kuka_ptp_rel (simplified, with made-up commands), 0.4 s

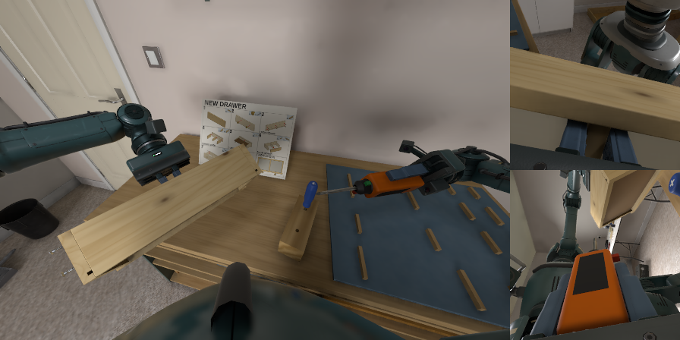R joints 78 87 -95 96 -3 88 -36, 345 -302 287, -14 99 -2, 33 3 -95, 42. L joints 92 45 -97 93 147 -91 -99, 360 124 252, -66 -50 -55, -59 81 -3, 14. Torso joints 465. Base. Head -5 42. Camera 113 -7 549, 74 -7 -67, -9 -100 0

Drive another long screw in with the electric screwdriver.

R: PTP_REL {A1 -0.17, A2 -0.08, A3 -0.09, A4 -0.08, A5 -0.03, A6 -0.01, A7 -0.27}
R: GRIP(32.2)
L: PTP_REL {A1 0.28, A2 6.22, A3 1.09, A4 3.71, A5 0.34, A6 10.96, A7 9.20}
L: GRIP(0.4)
SET_torso({t1 2.0})
